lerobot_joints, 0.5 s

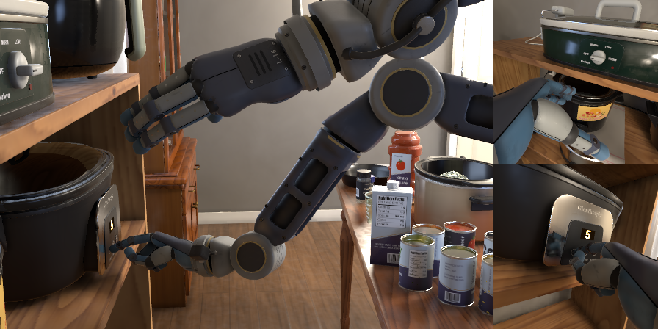R joints -21 69 11 77 1 -47 32, 872 239 955, 47 68 -56, 85 -20 48, 0, tips 28 65 80, 24 90 103, 5 34 53, -8 32 49. L joints 35 -12 -5 138 25 -11 41, 539 407 1257, 81 4 -58, 2 -100 -4, 81, tips 13 10 103, 18 -89 104, 3 -89 105, -11 -90 102. Torso joints 611. Camera 134 747 1330, 67 -71 -22, -73 -68 -1
{"right_j1.pos": -20.9, "right_j2.pos": 69.5, "right_j3.pos": 11.0, "right_j4.pos": 77.3, "right_j5.pos": 1.4, "right_j6.pos": -47.3, "right_j7.pos": 31.7, "right_grip.pos": 0, "right_thumb_x.pos": 27.8, "right_thumb_y.pos": 65.1, "right_thumb_z.pos": 79.7, "right_index_x.pos": 23.6, "right_index_y.pos": 90.2, "right_index_z.pos": 102.9, "right_middle_x.pos": 4.6, "right_middle_y.pos": 34.0, "right_middle_z.pos": 53.4, "right_ring_x.pos": -8.4, "right_ring_y.pos": 31.9, "right_ring_z.pos": 49.1, "left_j1.pos": 35.3, "left_j2.pos": -12.2, "left_j3.pos": -5.1, "left_j4.pos": 138.4, "left_j5.pos": 25.5, "left_j6.pos": -11.3, "left_j7.pos": 40.9, "left_grip.pos": 100, "left_thumb_x.pos": 12.6, "left_thumb_y.pos": 10.3, "left_thumb_z.pos": 103.3, "left_index_x.pos": 17.8, "left_index_y.pos": -89.0, "left_index_z.pos": 104.3, "left_middle_x.pos": 3.3, "left_middle_y.pos": -89.5, "left_middle_z.pos": 105.3, "left_ring_x.pos": -10.6, "left_ring_y.pos": -90.1, "left_ring_z.pos": 102.1, "t1.pos": 611.2}

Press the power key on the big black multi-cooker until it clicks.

{"right_j1.pos": -19.5, "right_j2.pos": 66.9, "right_j3.pos": 11.2, "right_j4.pos": 84.1, "right_j5.pos": -0.3, "right_j6.pos": -50.5, "right_j7.pos": 32.6, "right_grip.pos": 0, "right_thumb_x.pos": 27.6, "right_thumb_y.pos": 65.8, "right_thumb_z.pos": 79.6, "right_index_x.pos": 24.6, "right_index_y.pos": 92.7, "right_index_z.pos": 101.5, "right_middle_x.pos": 4.6, "right_middle_y.pos": 34.0, "right_middle_z.pos": 53.3, "right_ring_x.pos": -8.7, "right_ring_y.pos": 31.8, "right_ring_z.pos": 48.8, "left_j1.pos": 35.3, "left_j2.pos": -12.3, "left_j3.pos": -5.2, "left_j4.pos": 138.5, "left_j5.pos": 25.4, "left_j6.pos": -11.3, "left_j7.pos": 40.9, "left_grip.pos": 100, "left_thumb_x.pos": 12.6, "left_thumb_y.pos": 10.3, "left_thumb_z.pos": 103.3, "left_index_x.pos": 17.8, "left_index_y.pos": -89.0, "left_index_z.pos": 104.3, "left_middle_x.pos": 3.3, "left_middle_y.pos": -89.5, "left_middle_z.pos": 105.3, "left_ring_x.pos": -10.6, "left_ring_y.pos": -90.1, "left_ring_z.pos": 102.1, "t1.pos": 611.1}
